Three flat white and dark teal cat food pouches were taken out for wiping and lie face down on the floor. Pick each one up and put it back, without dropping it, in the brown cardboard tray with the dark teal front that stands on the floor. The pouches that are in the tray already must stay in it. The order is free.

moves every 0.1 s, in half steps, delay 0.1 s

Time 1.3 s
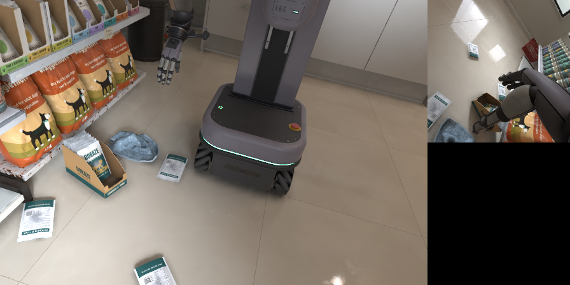C537 R483608478500600500475500403081t513490603i518589604m503590605r489590602e477506458

hold
R500498500m500499500
Ri498500500m500484499r500491501
Ri496500500m500463488r500464495
Ri496500500m501453468r502446473
Ri497500500m502465463r502457456
Rr502481461
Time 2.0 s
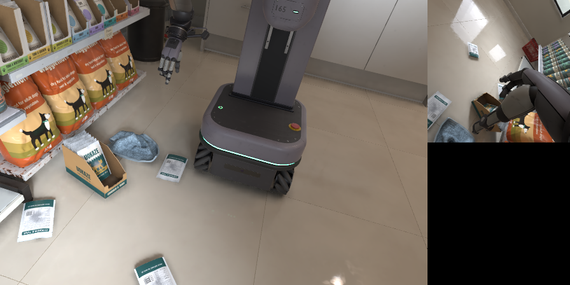C537 R482608478500600500475500403065t513490603i514589604m504545584r490543587e477506458

Rr501497479
Rm500499494
Rm500500496r500500497
R498492490498500499500m500500497
R494480474498502496500
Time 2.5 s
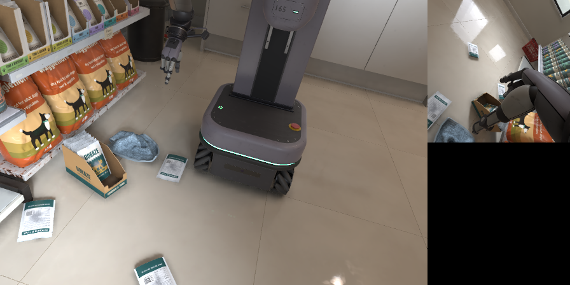C537 R482608478500600500475500403061t513489603i513589604m505537563r492534556e477506458

R486460449498504490500
R480440425496508486500
R474432407496510483500
R470440393494512482500
R467458385493512484500
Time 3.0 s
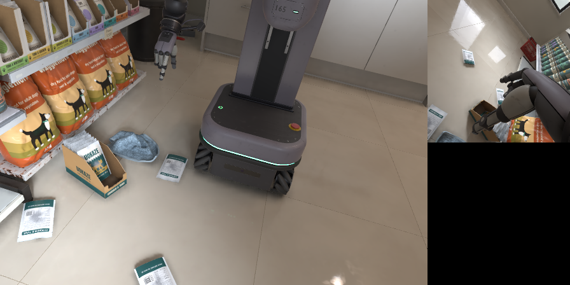C537 R479599465509600497471500404061t513489603i513589604m505536563r492534555e485492457

R465476378493514484500
R472488373495514485500
R481496371495514488500
R500498371495514490500
R520498372495514493500
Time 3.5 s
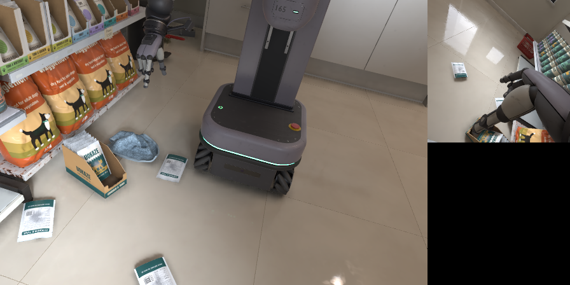C537 R473595436520598492461500408061t513489603i513589604m505536563r492534555e494483456

R537498374498514496500
R547498374498514499500e565506461
R553498377500514503500e579510457
R554498378502512507500e587514456
R556498376505512510500
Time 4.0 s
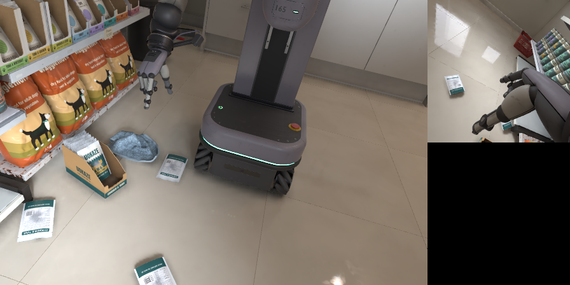C537 R481595413520597490453500412061t513489603i513589604m505536563r492534555e504484451

R556498376505512512500
R558498376507514514500
R558498376510514516500
R557504378511514518500
R555514384511512518500
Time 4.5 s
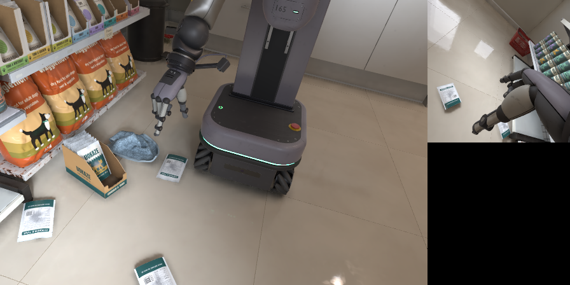C537 R492595387510599494445501417061t513489603i513589604m505536563r491534555e522489443

R549526400510510516500
R539530423507508514500
R524526450
R514514475502502504500
hold
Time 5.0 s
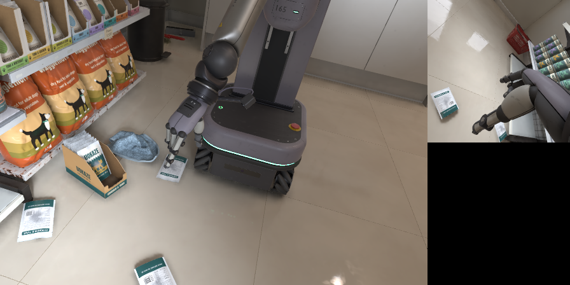C537 R500600370500600500439500420061t513489603i513589604m505536563r491534555e534503437

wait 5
R502496501
hold
hold
hold
hold
R500502500
R500510500e500512500
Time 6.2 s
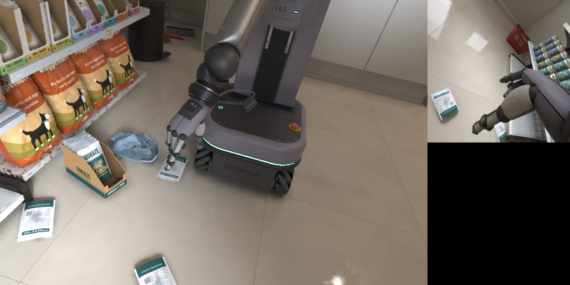C537 R500600369500600500439500420061t513489603i513589604m505536563r491534555e534504437

R500518500e500522500
R502528501e500530500
R502536501e500538500
R502544501e500546500
R500554500e500556500
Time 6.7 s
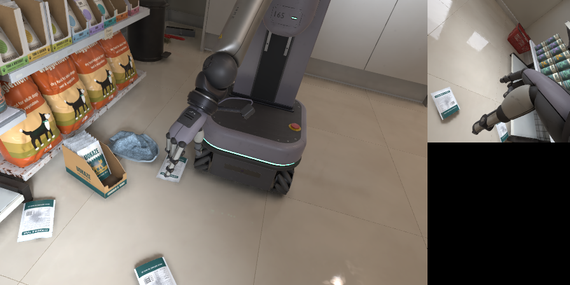C537 R500606369500600500439500420061t513489603i513589604m505536563r492534555e534508437

R500560500e501562498
R500566500e501566498
R502564501e501564498
R502562501e501562498
R500552500e500554500
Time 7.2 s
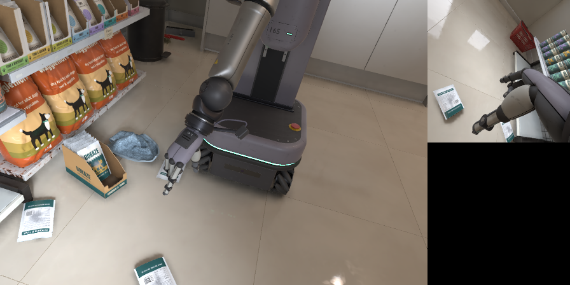C537 R500619369500600500439500420061t513489603i513589604m505536563r491534555e534521437

R500550500e500552500
R500548500e500550500
R499548502e500550500
R499546502e500548500
R500546500e500548500
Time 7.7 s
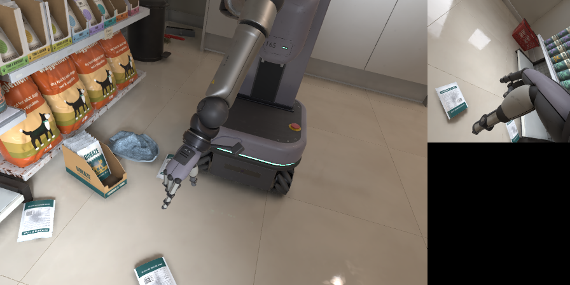C537 R500630369500600500439500420061t513489603i513589604m505536563r491534555e535532437

R500544500e500546500
R502546501e500548500
R502546501e500548500
R502548501e500550500
R500548500e500550500
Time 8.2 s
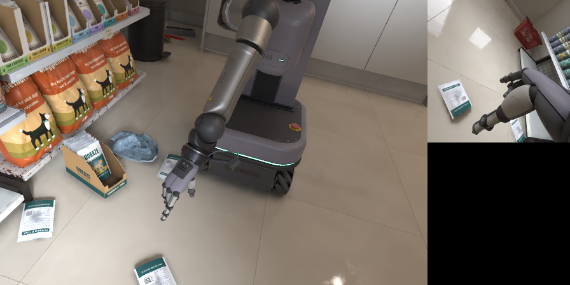C537 R500640369500600500439500420061t513489603i513589604m505536563r492534555e535542437

R500550500e500552500
R500550500e500552500
R500550500e500552500
R500548500e500550500
R500548500e500550500
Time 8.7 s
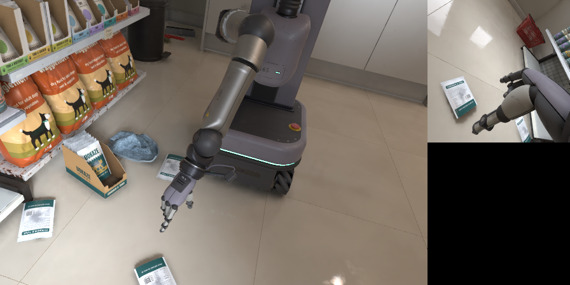C537 R500651369500600500439500420061t513489603i513589604m505536563r492534555e535553437

R500548500e500550500
R502548501e500550500
R502546501e500548500
R502546501e500548500
R500548500e500550500
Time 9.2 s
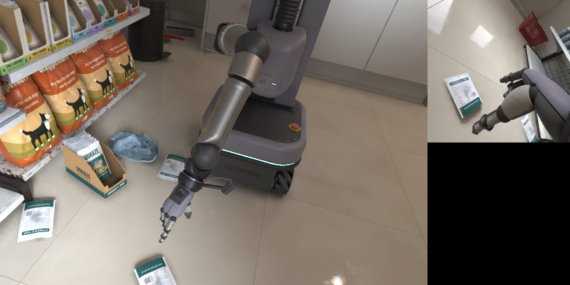C537 R500661369500600500439500420061t513489603i513589604m505536563r492534555e535563437

R500548500e500550500
R500548500e500550500
R500548500e500550500
R500548500e500550500
R500546500e500548500
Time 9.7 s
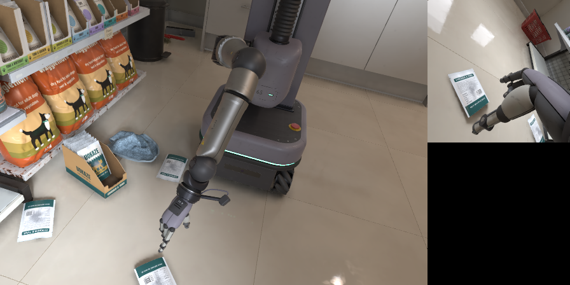C537 R500671369500600500439500421061t513489603i513589604m505536563r491534555e535574437

R500544500e500546500
R500544500e500546500
R500546500e500546500
R500544500e500544500
R500538500e500540500
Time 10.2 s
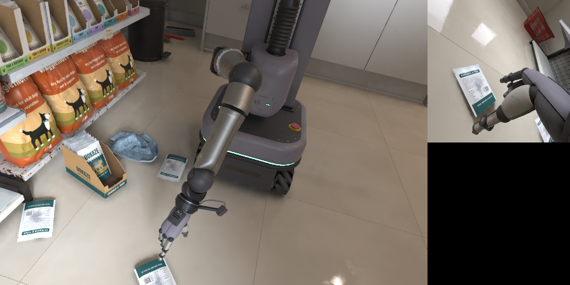C537 R500681369500600500439500420061t513489603i513589604m505536563r492534555e535583437

R500536500e502540501
R500534500e500538503
R502530501e499534504
R500522500e497526503
R500514500e499516502
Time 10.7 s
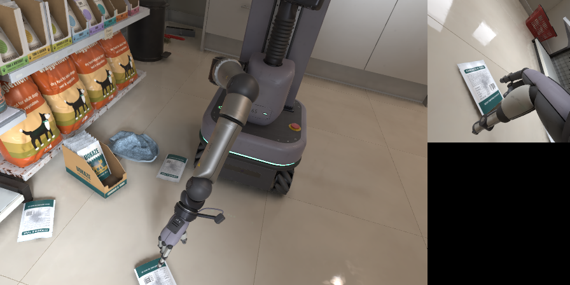C537 R500689369500600500439500421061t513489603i513589604m505536563r491534555e535592437

Re502506501
hold
hold
hold
hold
hold
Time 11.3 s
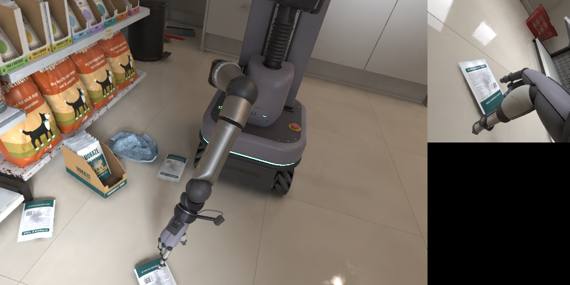C537 R500690369500600500439500420061t513489603i513589604m505536563r492534555e534594437

Re492496501
hold
R500498500e483492501
Re480492502
Re475490502
Re473492501
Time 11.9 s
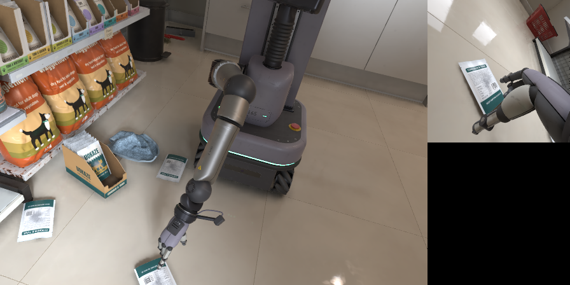C537 R500690369500600500439500420061t513489603i513589604m505536563r491534555e532593437

Re467492501
Re459492502
Re449492504
R500498500e437492506
Re427496509
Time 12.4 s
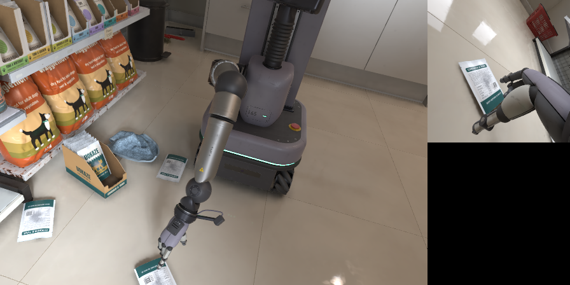C537 R500690369500600500439500421061t513489603i513589604m505536563r492534555e525591438

R500498500e417502511
Re412510514
Re409520517
R500498500e411530518
Re414538521
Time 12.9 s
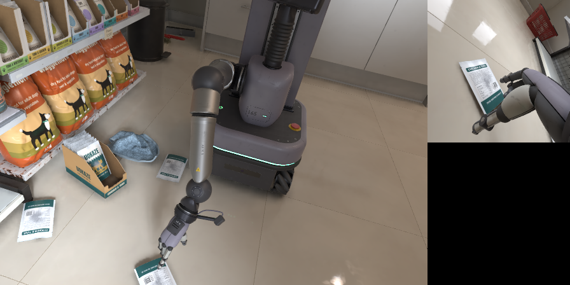C537 R500690369500600500439500421061t513489603i513589604m505536563r491534555e508592440

Re417546524
R500498500e424554524
Re430560527
Re440566525
Re447570525
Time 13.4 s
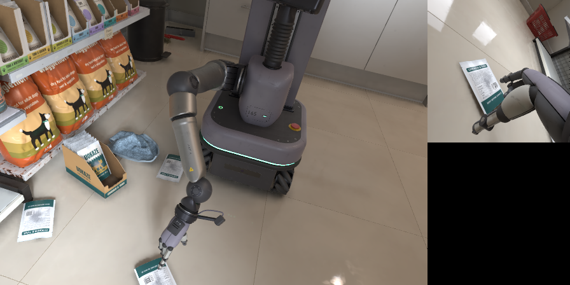C537 R500690369500600500439500421061t513489603i513589604m505536563r492534555e492601445

R497510497e465562520
R493528496
R494550495
R494562495
R495560496
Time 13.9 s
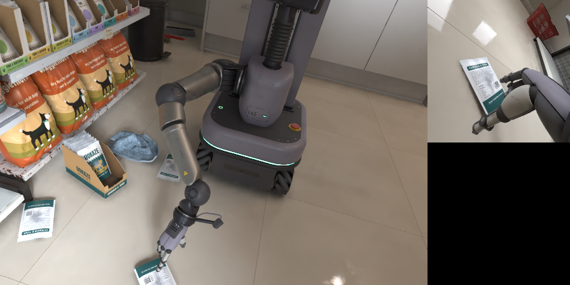C537 R499694369500600500439500421061t513489603i513589604m505536563r491534555e485613448

R497548497
R502530501
R502518510500498500500
R504508520500492500500e483502514
R507506535500486500500
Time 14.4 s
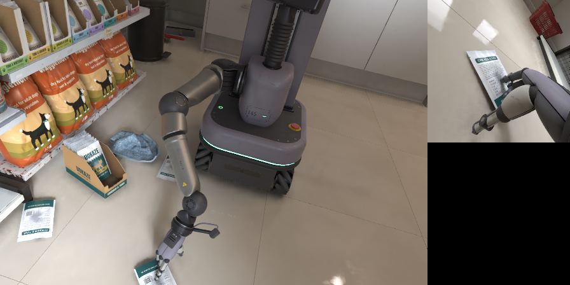C537 R499703369500600500440500420061t513489603i513590603m505536563r492534555e487618447

R509502547500480500500
R513502559500476500500
R515500565500472500500i500496501
R515500568500472500500
R514500570501470498500i500496502
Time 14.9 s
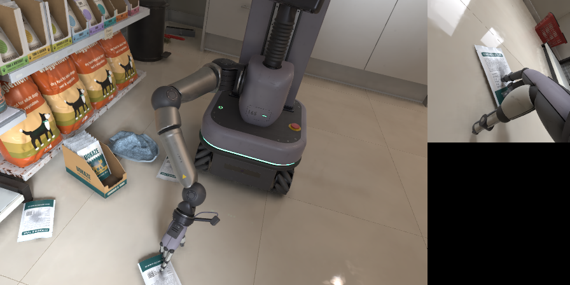C537 R501704378500600499451499413062t513489603i513591603m505536563r492534555e480616452

R515500568501470498500i500496502
R515500568503470500500
R515500568502470501500i500495502
R514498570500470500500i500495502
R516500571501470498500
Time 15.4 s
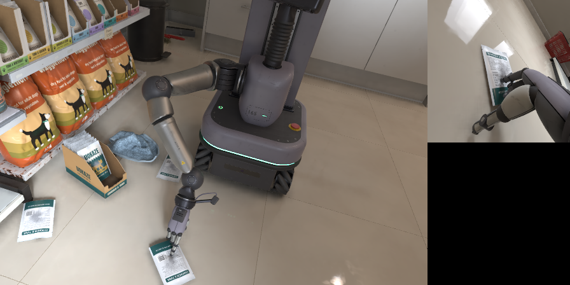C537 R504704392500600499471499404061t513489603i513589604m505536563r492534555e472613460

R514500570501470498500
R515500568503470500500
R515500568502470501500i500497501
R515500568500468500500
R513494561500472500500
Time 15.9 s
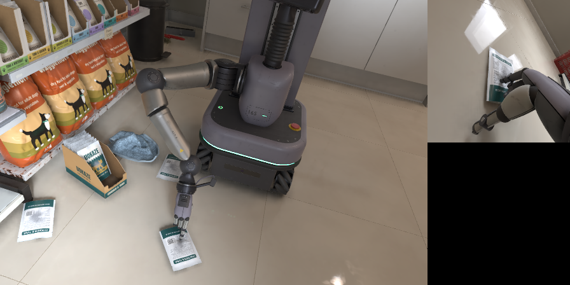C537 R507704406500600500492500400060t513489603i513588604m505536563r491534555e466612470

R510482550501478498500
R503464534503486500500e482482543
R496448517e482478545
R490442505500496500500i500502499e486476541
R487446500i500503499e491474532
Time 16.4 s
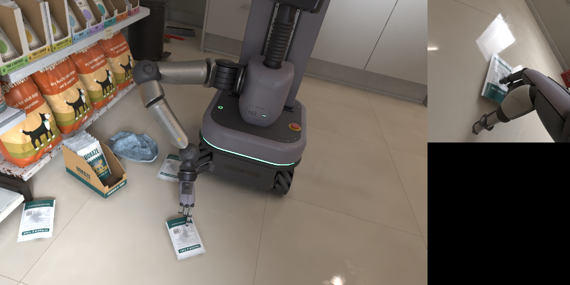C537 R508699416500600500507500400059t513489603i513586605m505536563r492534555e461610479

R488462498
hold
R497492500
hold
hold
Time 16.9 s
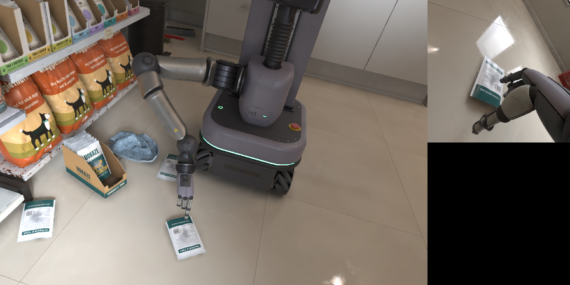C537 R507692416500600500508500400060t513489603i513588604m505536563r491534555e460606484

hold
R501498490500496500500t500505501i500494501
R501496480500492500500t500510499i500489496
R502496467500486500500t500512495i500488493
R502496457500482500500t500513489i500488487
R503496450502480501500t500511490i500494494
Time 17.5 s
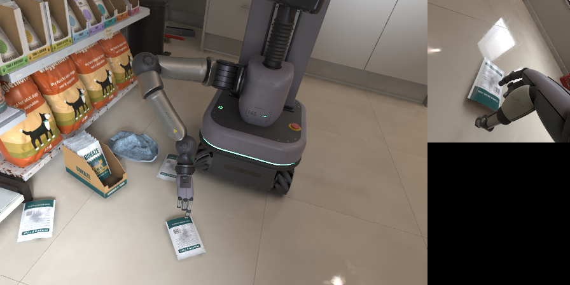C537 R507692414500600500512500401045t513499603i513576601m505536563r492534555e461605482

R506494447502478501500t500504499i500497499m500500499r500500499
R506494447500478500500t500500498i500499497r501500500
R506494447499478502500t500500498i500500499r500500501
R504494449500478500500t500503497i501498499m500500499r500500499
R504494449500478500500t500500498i500499498m500500501r499500500
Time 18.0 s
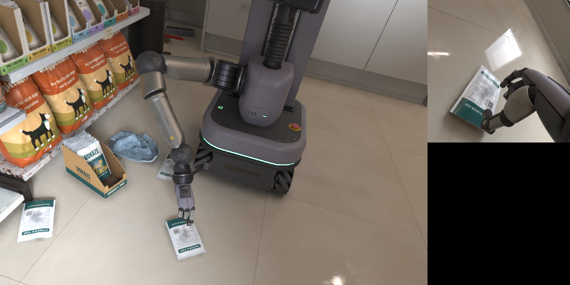C537 R508691403500600500527501404032t513508594i513569593m505536562r492534555e466599471

R504494456500482500500t500501499i500500499m500500501
R503494463499486502500t500502500i500498499m500500499r500500499
Rt500501499i500501500m500501500r501500500
Rt500501499i500498499m500500499
R500498497t500504499i500496499m500500498r500500498
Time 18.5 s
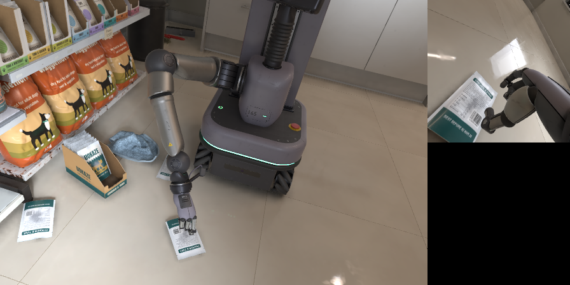C537 R508690394499600500538501408029t513510592i513568592m505537562r492534555e475593461

Rt500506499i501493498m500500497
Rt500499499i500502500m500500501r500500501
hold
Rr500500502
R501504496m500500501
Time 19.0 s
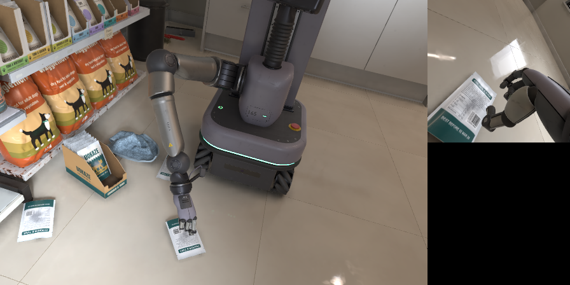C537 R508690394499600500539500408027t513512591i513567591m505537561r492534555e475593461

R507518485
R513536472498498499500
R522556459
R525564453
R522564456
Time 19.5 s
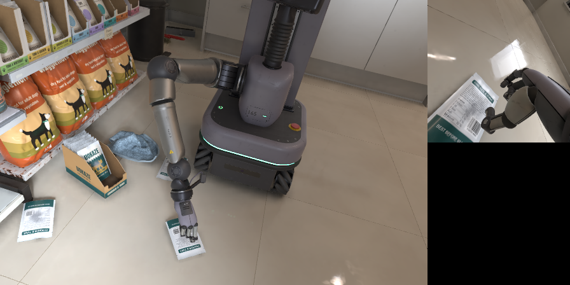C537 R510695390500600500539500408030t513510591i513569591m505537562r492534555e477598457

R516554469
R507544482
R504532493
R500524497
R501514498
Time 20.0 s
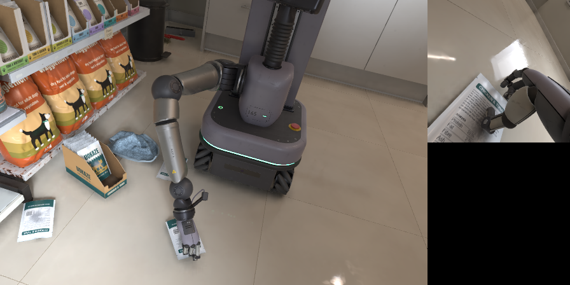C537 R513707384500600500539500408030t513510591i513569591m505537562r492534555e481608451

R498508499
hold
hold
hold
R502504501t499500500
R502506501
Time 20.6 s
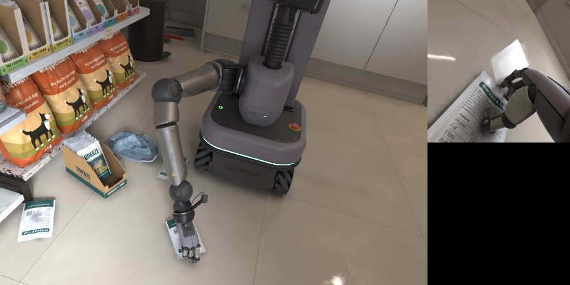C537 R513708384500600500539500408030t513510591i513569591m505537562r492534555e481610451

hold
R499506502
Rt501499500
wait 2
Rt501500500i500499500
Rt501505500i500495500
hold
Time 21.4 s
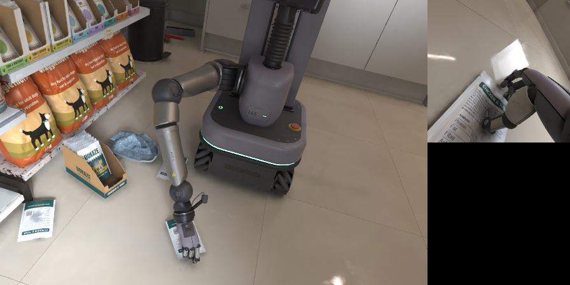C537 R513709384500600500539500408029t512511591i513568591m505537562r492534555e482610450

Rt501505500i501495500
Ri501495500
Rt501504500i501495500
Ri500495500
Rt500498500i500495500
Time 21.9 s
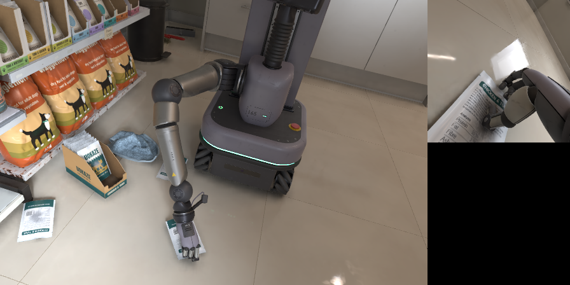C537 R513709384500600500539500408022t513514590i514561592m505537562r492534555e482610451

Ri500495500
Ri501495500
Ri501494500
Ri501494500
Ri500494499
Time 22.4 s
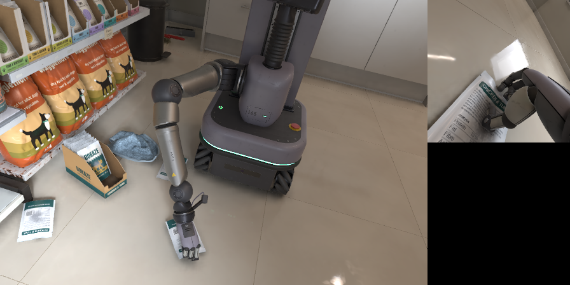C537 R513709384500600500539500408021t513513590i514556592m505537562r492534555e482611451

Ri500494499
Ri501494499
Ri501494500
Ri501495500
Ri500495500
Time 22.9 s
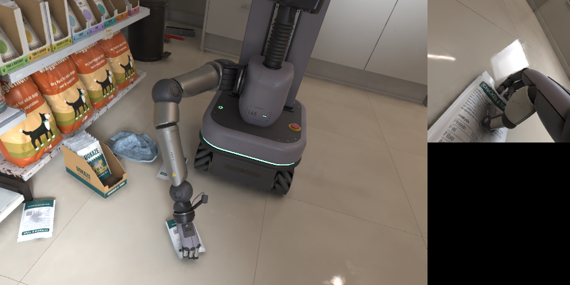C537 R513709384500600500539500408018t513513590i515549592m505537562r492534555e482611451

Ri500494499
Ri501494499
Rt500499500i501494498
Ri501495498
Rt500502500i500498498
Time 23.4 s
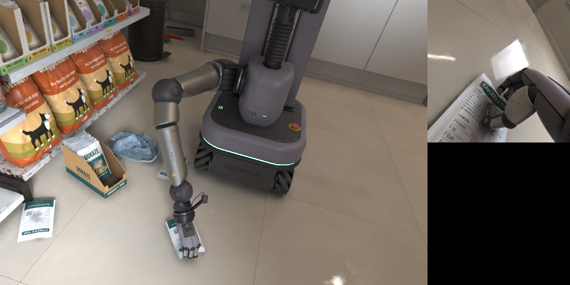C537 R513709384500600500539500408014t513512590i516542592m505537562r492534555e482610451

Rt500505500i501496497m500500498r500500498
Rt500508499i501495496m500500497
Ri501495497r500500497
R500502500t501507499i501495497m500500497
R501500498t501506499r500500498
